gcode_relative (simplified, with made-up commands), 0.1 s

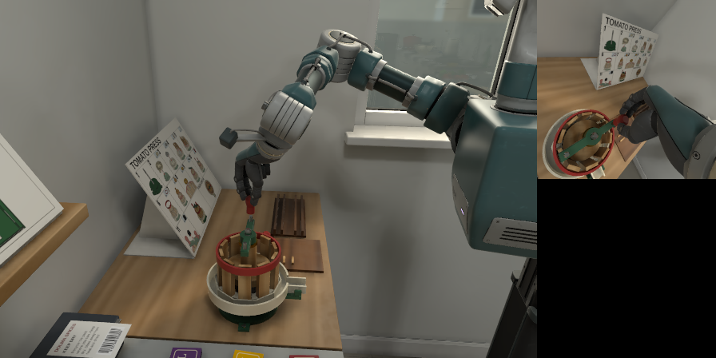R 505 4 243, 0 0 -100, 71 -71 0, 16, tips 16 31 124, 24 61 125, 7 63 125, -10 43 56, -22 42 51. Base. Camera 292 682 609, 23 -88 -42, -97 -26 2

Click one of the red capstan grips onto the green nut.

G91 G1 X0.5 Y-0.9 Z-3.2 A0.0 B0.0 C0.0 S1.3
